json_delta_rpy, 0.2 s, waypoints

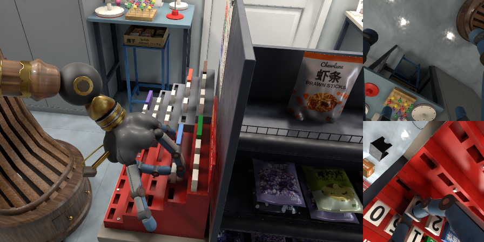R 892 -306 150, 58 11 -81, -19 98 0, 195, tips 0 -142 158, -10 0 161, 0 140 160, -31 0 184. L 426 613 404, 0 0 -100, 0 -100 0, 195, tips 0 110 179, 110 0 179, 0 -110 179, -110 0 179. Camera 1040 -727 665, -21 75 -62, 96 29 4

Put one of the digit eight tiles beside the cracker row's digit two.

{"right": {"position": {"x": 0.0, "y": 0.5, "z": 0.0}, "rotation": {"roll": 0.4, "pitch": -0.1, "yaw": 0.0}, "thumb": {"thumb_x": 0.0, "thumb_y": -0.2, "thumb_z": -0.4}, "index": {"index_x": -0.7, "index_y": 0.0, "index_z": -1.3}, "middle": {"middle_x": 0.0, "middle_y": -0.6, "middle_z": -0.6}, "ring": {"ring_x": 0.0, "ring_y": 0.0, "ring_z": -0.6}}, "left": {"position": {"x": 0.1, "y": 0.2, "z": -0.1}}}
